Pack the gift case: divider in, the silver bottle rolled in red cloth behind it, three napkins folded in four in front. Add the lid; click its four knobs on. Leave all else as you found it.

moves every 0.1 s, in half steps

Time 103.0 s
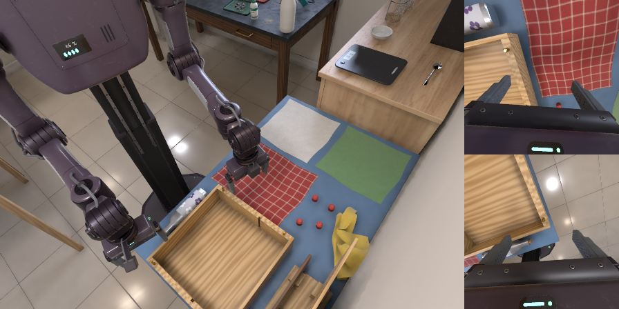C553 R421685312500600500415500447110e357635375 L493693366500600500585500553110e448634444

R498498501 L498498501
B503504505
B510513519
B519525537
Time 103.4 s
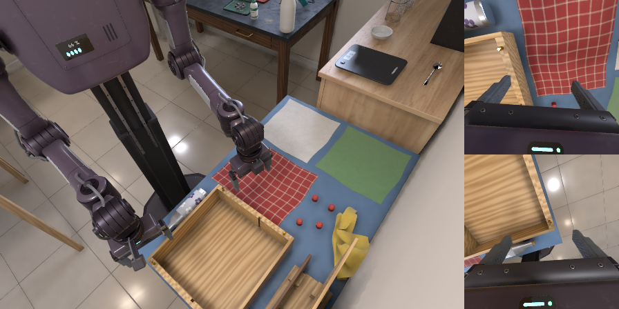C553 R429684312501600501417501444110e361635374 L498692369501600500583499556110e451634445

B526536551
B529542558
B530544560
B528540555
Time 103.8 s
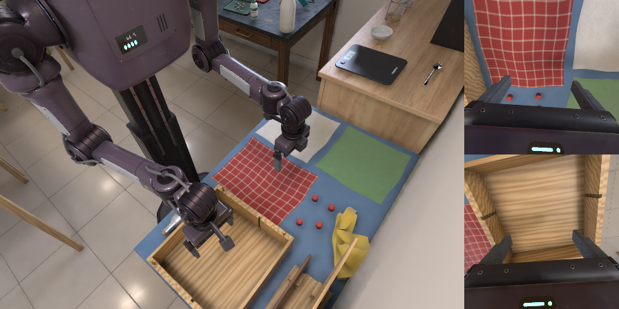C553 R473685320499600501429500430110e391635368 L531693388499600500571500570110e467634453

B522531544
B513519528
L486494497 B504507511
hold
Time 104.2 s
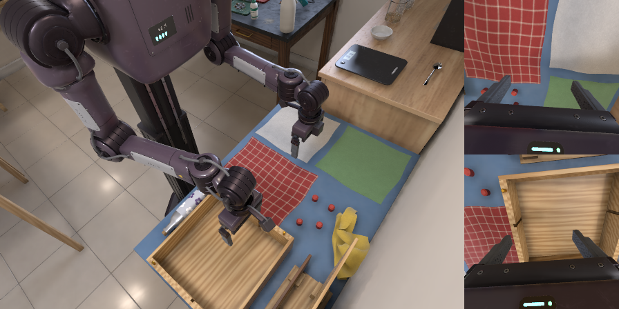C553 R488684326499600500434500425110e407635368 L541693398499600500566501575110e475634460

hold
hold
hold
R508500503
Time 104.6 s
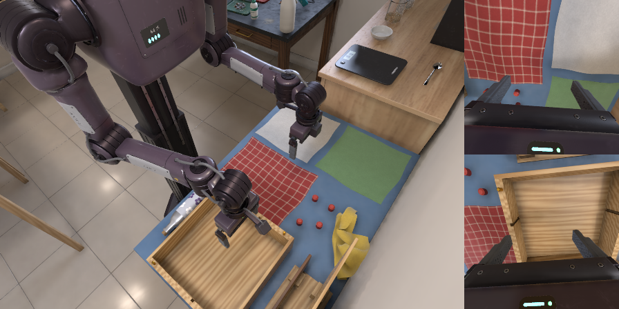C553 R487685325500600501434500425110e407635367 L540693397500600500566500575110e475634459

hold
hold
hold
hold
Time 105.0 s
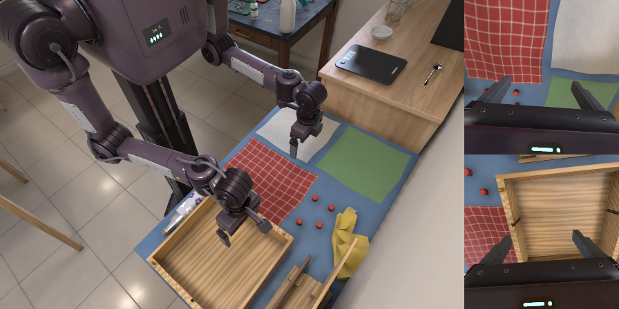C553 R487684325500600500434500425110e407635367 L540693397500600500566500575110e475634460

R499500487500496500495
R504502473500490500482
R507504452500480500500
R507506432500472500468
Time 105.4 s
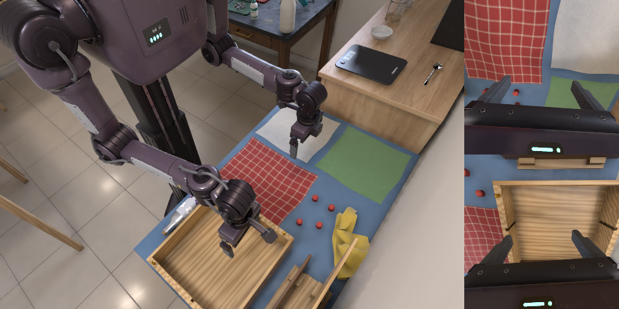C553 R488685319500600501440500420107e410635366 L540693397500600500566500575110e475634459

R507506422500470500500
R507506422499468498476
R508504434497468499500
R508504451498468501496
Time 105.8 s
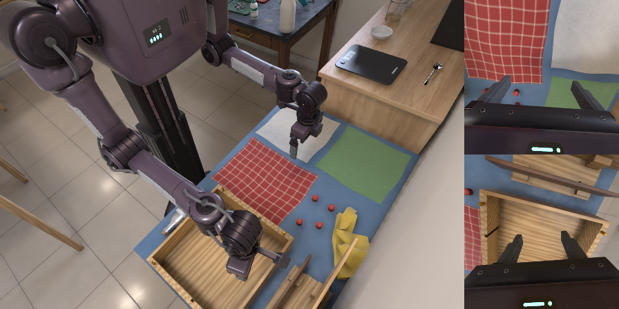C553 R490687302500600500462500408069e419633359 L540693397500600500566500575110e475634460

R509504468500468500500
R508502484499468498496
R509502490499468498500
R510500492498466501497
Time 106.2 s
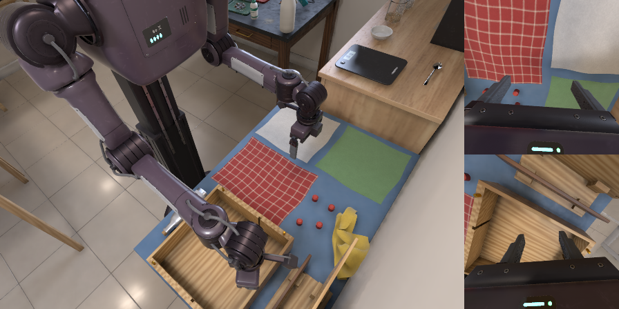C553 R493688297500600500490500401058e423632355 L540693397500600500566500575110e475634460

R510502492498466501500
R510502492500468500497
R510502492500468500500
R510502492500468500496
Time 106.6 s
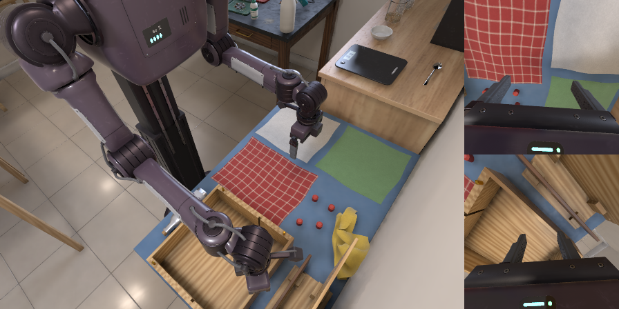C553 R495689294500600500516500401051e425631352 L540693397500600500566500575110e475634460

R510502492500468500500
R510502492500468500497
R509502490499468498500
R509502490499468498496
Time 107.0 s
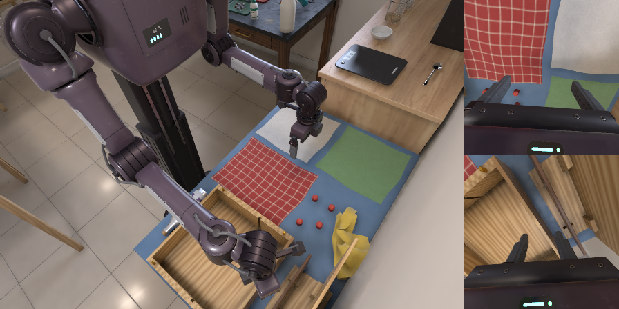C553 R498690292500600500540500408044e428629348 L540693397500600500566500575110e475634460

R510502492500468500500
R510502492500468500497
R511502491500468500500
R514506488500468500496
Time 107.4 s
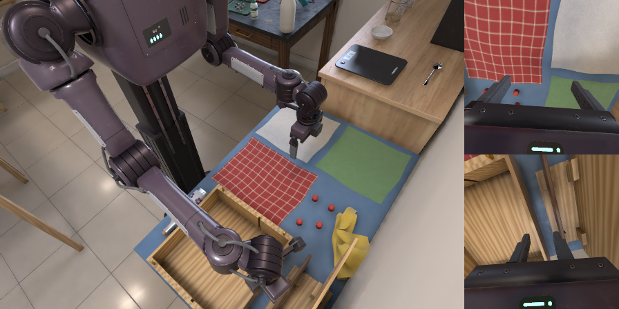C553 R501691290500600500562500421037e430627344 L540693397500600500566500575110e475634460

R521514483500470500500
R525520477500474500500
R523518478500482500500
R517514484499490498500
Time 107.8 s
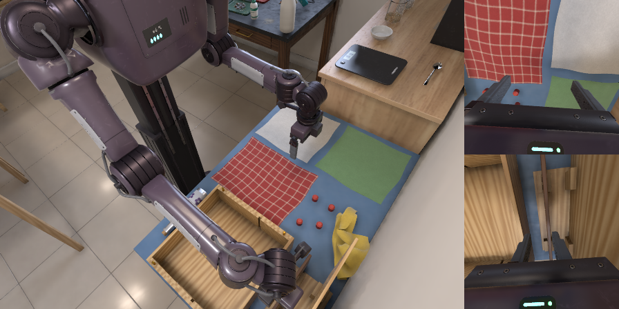C553 R506695285499600500574501433037e435622336 L540693397500600500566500575110e475634460

R508508493499496498500
R500500500
hold
hold
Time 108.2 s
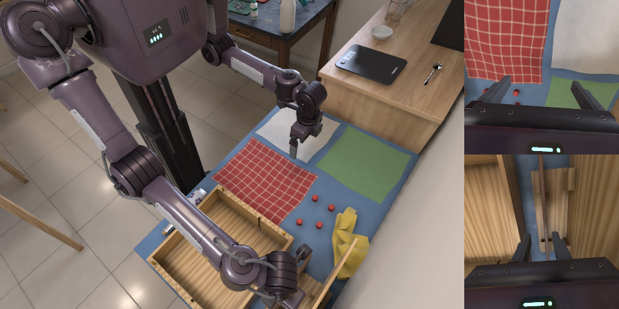C553 R507696284500600500575500434037e436621334 L540693397500600500566500575110e474634460

hold
hold
hold
R497496503
hold
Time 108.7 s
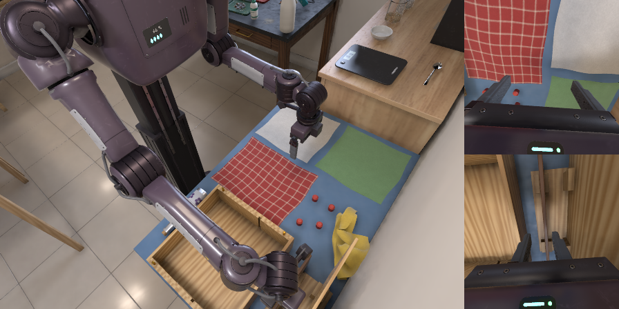C553 R507696284500600500575500434037e436621334 L540693397500600500566500575110e475634460

hold
hold
R502500499500500500496
R506502498500500500493
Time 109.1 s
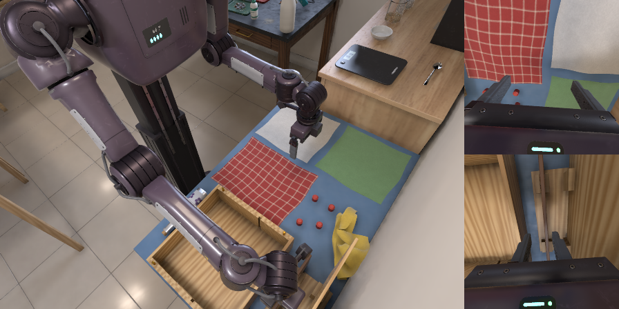C553 R507696284500600500575500434037e436621334 L540693397500600500566500575110e474634460

R507502495
R507502495
hold
hold
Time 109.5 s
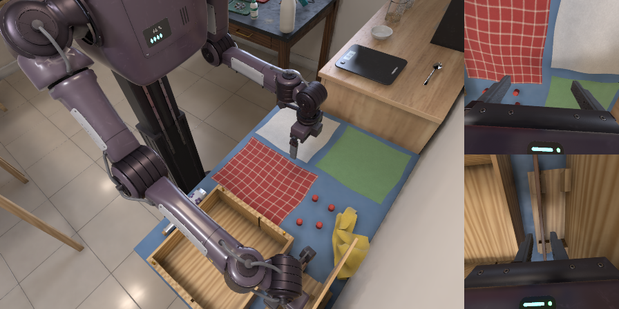C553 R508697283500600500575500434030e438619333 L540693397500600500566500575110e474634460

hold
hold
hold
hold
R499502503 L499504503
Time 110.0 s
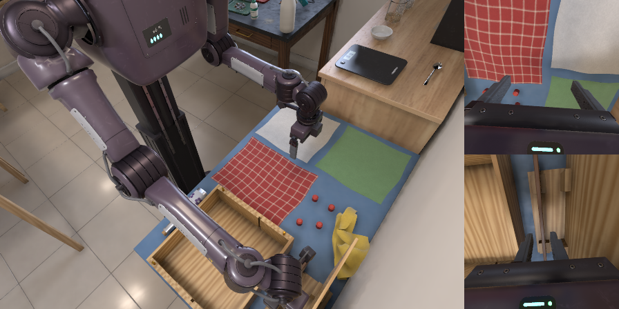C553 R508697283500600500575500434030e438619333 L540693397500600500566500575110e474634460

R499514503e506508489 L499514503e505518496
R498530501e504526490 L498530501e505536496
R498542501e505536496 L500544500e505544496
R499550503e507534495 L500550500e505542496
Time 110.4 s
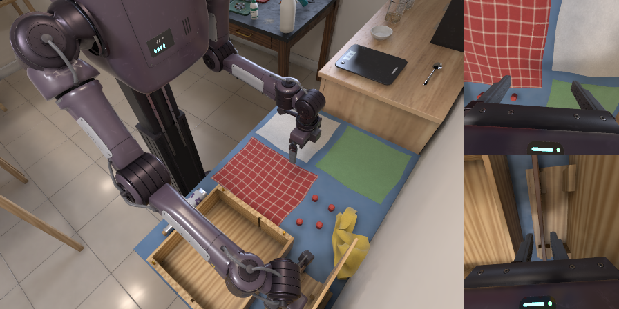C553 R508703283500600500575500434030e438624332 L540700397500600500566500575110e475640460

R499546503e507534495 L498546501e503540497
R498538501e505536496 L499540503e503540497
R498536501e504536499 L499538503e503542497
R497534503e504538499 L498534501e503542497
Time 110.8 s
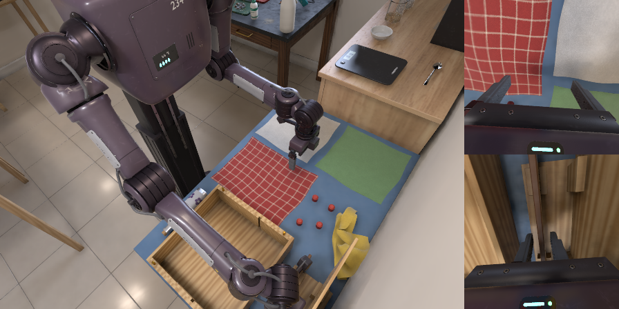C553 R508715283500600500575500434030e439633331 L540711397500600500566500575110e475649460

R497522503e502538499 L498524501e503538497
hold
hold
hold
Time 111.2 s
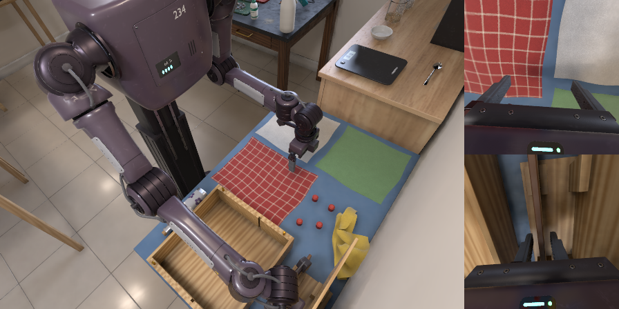C553 R508717283500600500575500434030e438638332 L540713397500600500566500575110e475654460

hold
hold
R499500503500500500485
hold
R500498500
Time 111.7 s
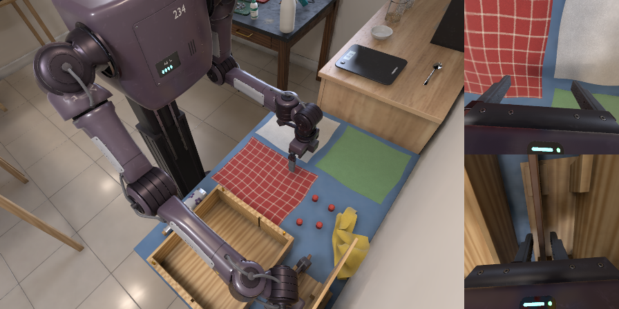C553 R508717283500600500575500434026e438638332 L540713397500600500566500575110e475654460

hold
hold
hold
R499498503500500500485
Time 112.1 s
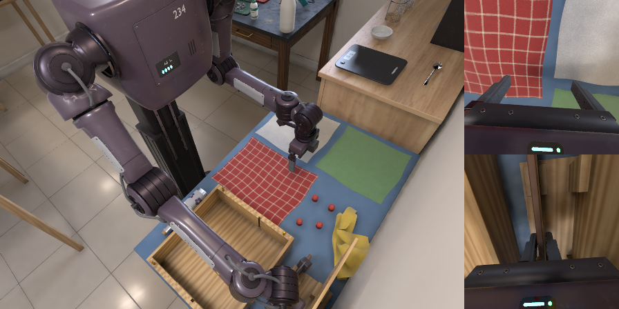C553 R509717283500600500575500434008e439638331 L540713397500600500566500575110e475654460

hold
hold
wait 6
R498498501
Re503506514
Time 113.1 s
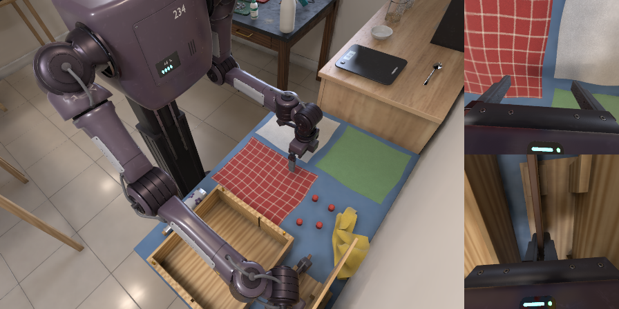C553 R509717283500600500575500434007e439638331 L540713397500600500566500575110e475654460

Re503512523
Re505510522
Re505506517
Re509504516
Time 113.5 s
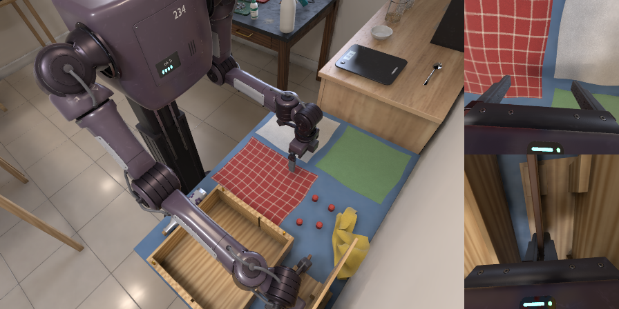C553 R509717283500600500575500434007e439641337 L540713397500600500566500575110e475654460

hold
R499492503e506500509
R498484501e503500507
R497472503e500500504
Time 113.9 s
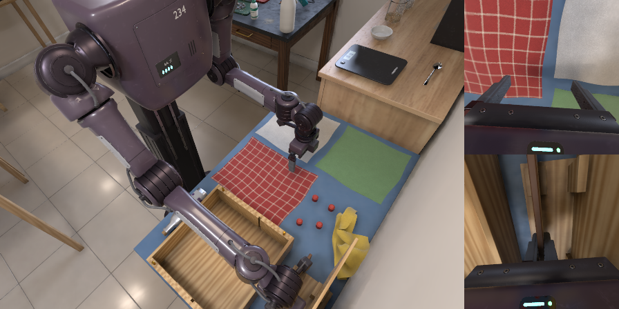C553 R509715283500600500575500434007e440642339 L540713397500600500566500575110e475654460

R496460501
R499446503
R499438503
R497430503
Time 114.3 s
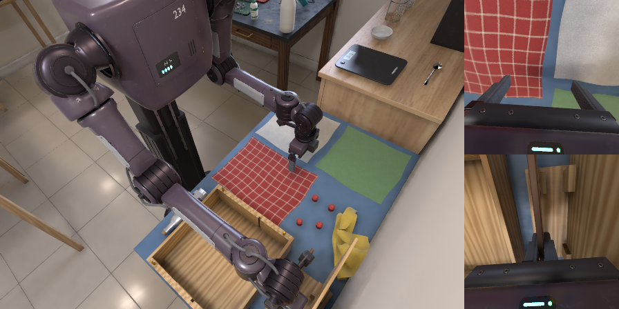C553 R509704283500600500575500434007e438643341 L540713397500600500566500575110e475654460

R495426504
R490432508
R481444516
R467464531
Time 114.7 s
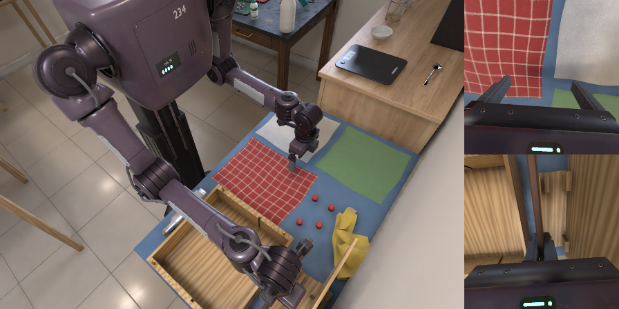C553 R505689286500600500575500434007e437644343 L540713397500600500566500575110e475654460

R452482541500498500500
R444494548
R443498551
R443500551
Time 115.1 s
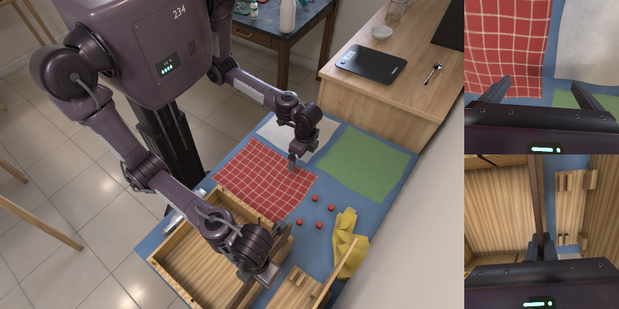C553 R493688296500600500576500435007e428651353 L540713397500600500566500575110e475654460

R443500551
R444502548
R447506545
R454512540
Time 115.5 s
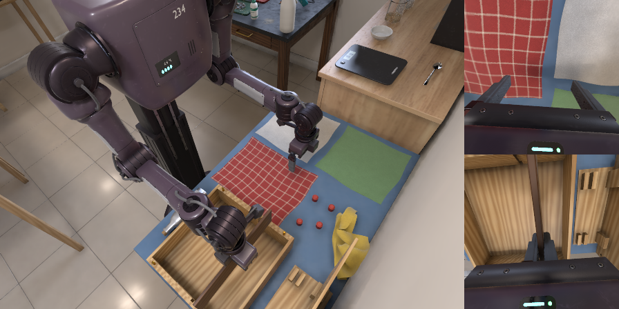C553 R482689307500600500576500434007e417654365 L540713397500600500566500575110e475654459

R460518535
R470522527
R477522518
R487518510
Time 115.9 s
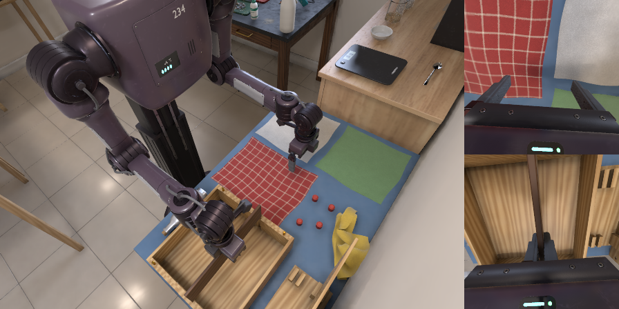C553 R476693311500600500576500434007e410655371 L540713397500600500566500575110e475654459

R495514504
hold
R498500501
hold
hold
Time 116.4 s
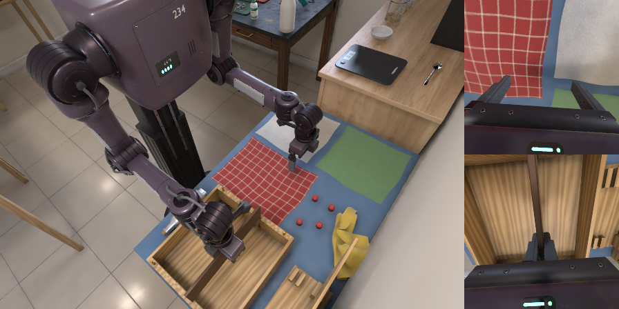C553 R475695312500600500576500434007e409655371 L540713397500600500566500575110e475654459

R499502503
R499506503
hold
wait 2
R498500501500502500500
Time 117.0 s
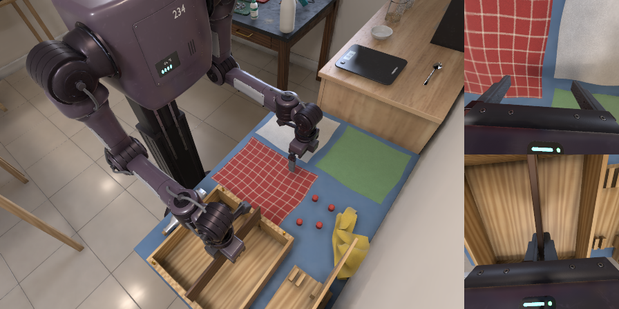C553 R475696312500600500576500434007e409655371 L540713397500600500566500575110e475654459

hold
R498500501499502498500
hold
R499498503500500500500
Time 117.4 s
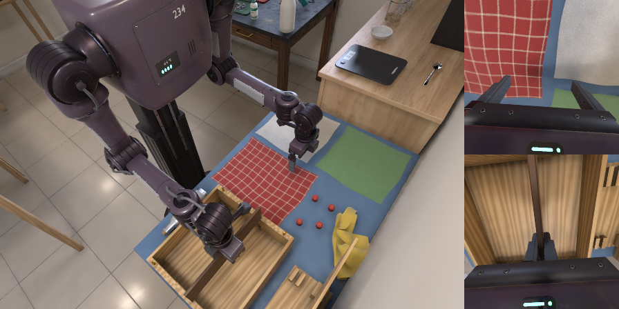C553 R475697312500600500574500433007e408655372 L540713397500600500566500575110e475654459

hold
R500498500
hold
R498498501500498500500
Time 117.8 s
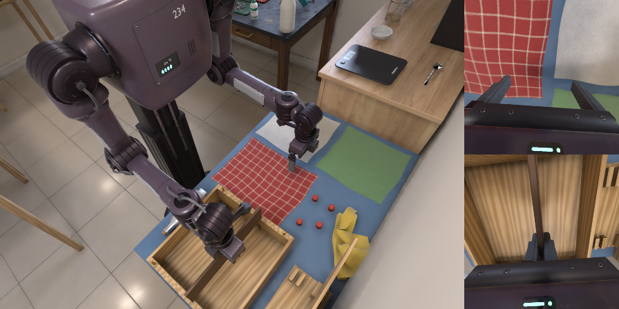C553 R476697312500600500575500433007e408655371 L540713397500600500566500575110e475654459

R499500503
R501502502
R498504501
R498504501
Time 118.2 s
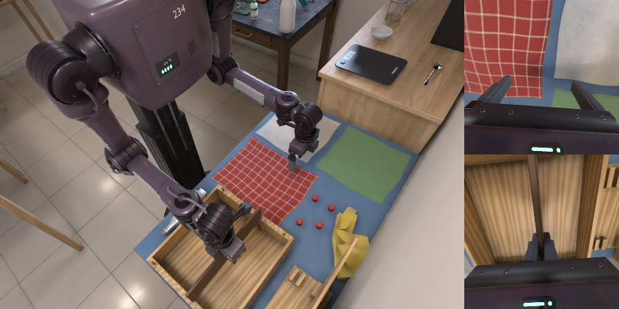C553 R476697312500600500575500434007e408655371 L540713397500600500566500575110e475654459

R498506501
R501506502
R499506503
R498504501
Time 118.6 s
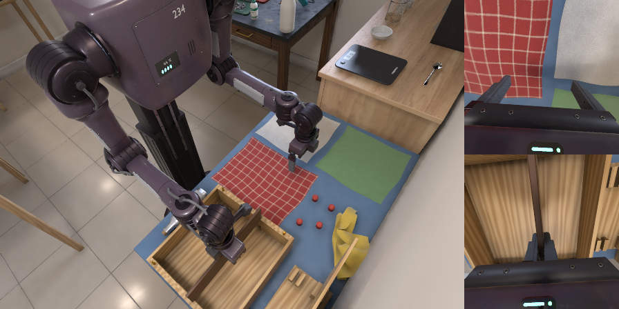C553 R476699312500600500575500434007e408655371 L540713397500600500566500575110e475654459

R498502501
hold
hold
R499500503
R499504503
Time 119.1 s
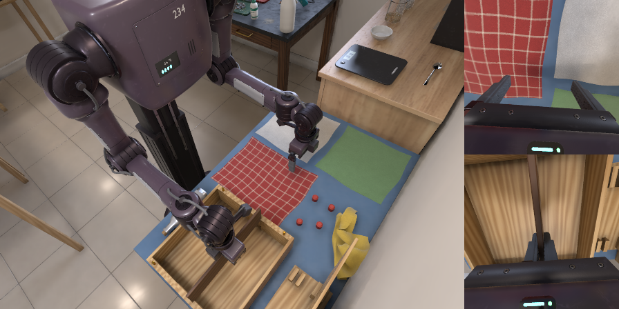C553 R476700312500600500575500434007e408655371 L540713397500600500566500575110e475654459

R500508500
R500510500
R498508501
R498510501
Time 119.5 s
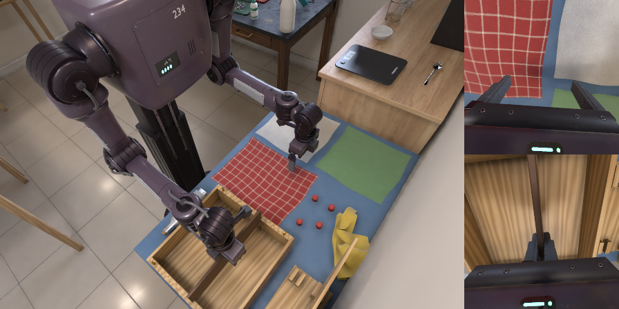C553 R476702312500600500575500434007e408655371 L540713397500600500566500575110e475654459

R498510501
R501510502
R501508502
R498508501
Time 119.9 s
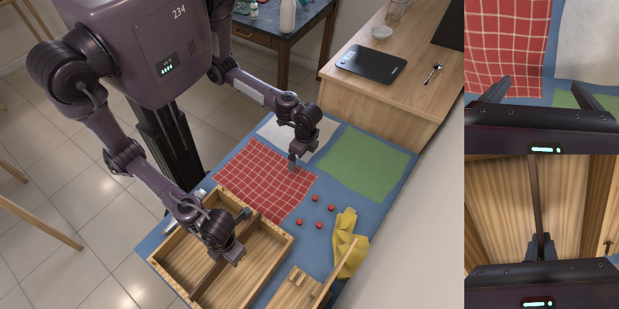C553 R476705312500600500575500434007e407655371 L540713397500600500566500575110e475654459

R498510501
R498510501
R500508500
R498508501
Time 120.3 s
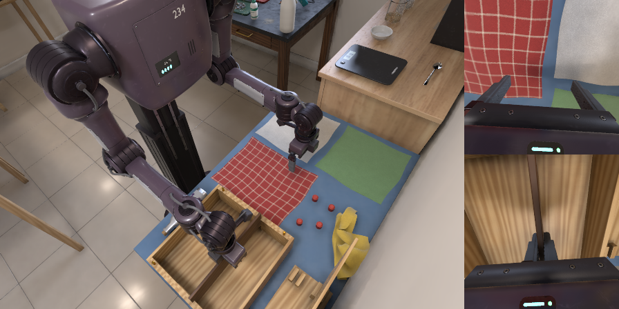C553 R476707312500600500575500434007e407655371 L540713397500600500566500575110e475654459

R498508501
R498510501
R501510502
R501510502
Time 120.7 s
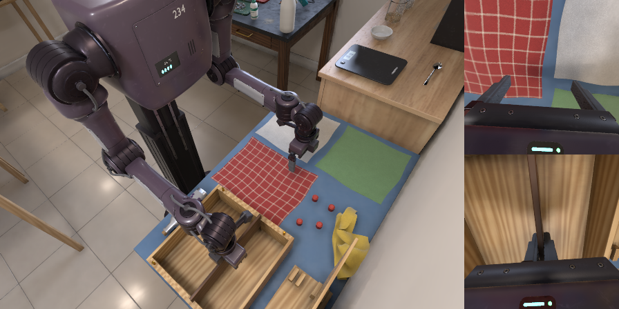C553 R476710312500600500575500434007e406655370 L540713397500600500566500575110e475654459

R498508501
R498508501
R498510501
R500510500
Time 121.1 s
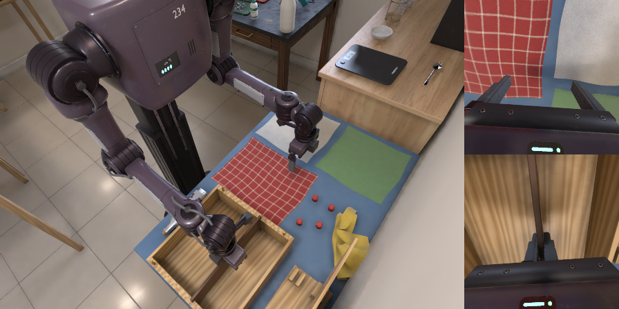C553 R475712312500600500575500434007e406655370 L540713397500600500566500575110e475654459

R501510502
R501508502
R498510501
R498510501
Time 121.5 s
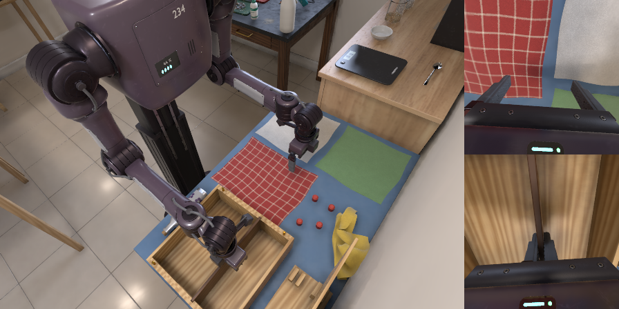C553 R476715312500600500575500434007e406655369 L540713397500600500566500575110e475654459

R498508501
R500508500
R500510500
R500510500
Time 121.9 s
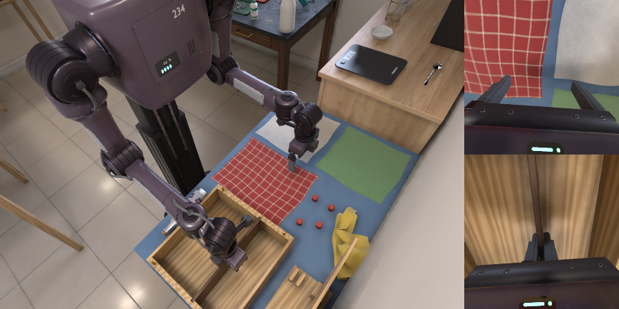C553 R476716312500600500575500434007e406655369 L540713397500600500566500575110e475654459

hold
R500500500
hold
hold
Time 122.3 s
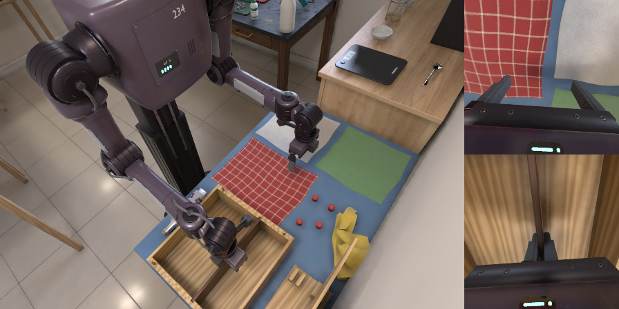C553 R476716312500600500575500434007e406655369 L540713397500600500566500575110e475654459

hold
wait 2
R498498501
hold
hold
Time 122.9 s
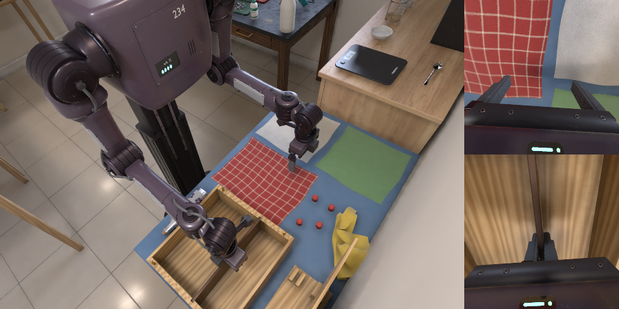C553 R476716312500600500575500434007e406655369 L540713397500600500566500575110e475654459

hold
R500500500500500500516
hold
hold
hold
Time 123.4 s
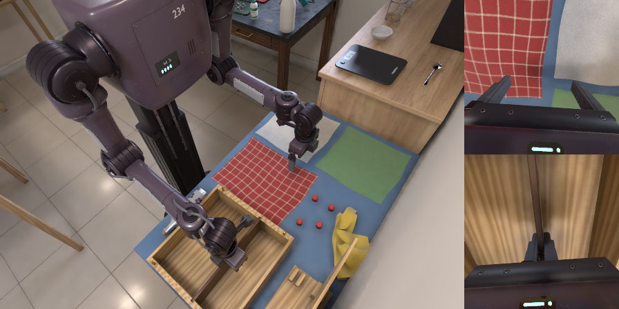C553 R476716312500600500575500434011e406655369 L540713397500600500566500575110e475654459

hold
R497498503
R497494503
R499484503
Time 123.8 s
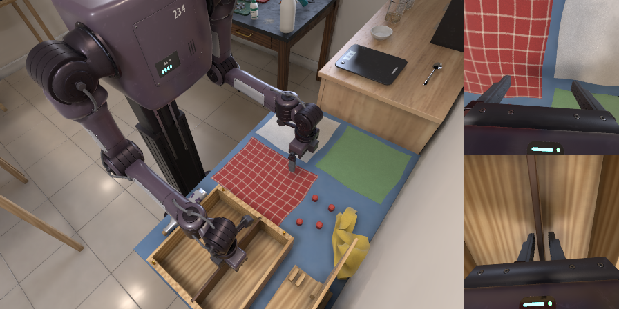C553 R476716312500600500575500434023e406655369 L540713397500600500566500575110e475654459

R499468503500500500507
R499444503
R496432506500500500512
R489434515
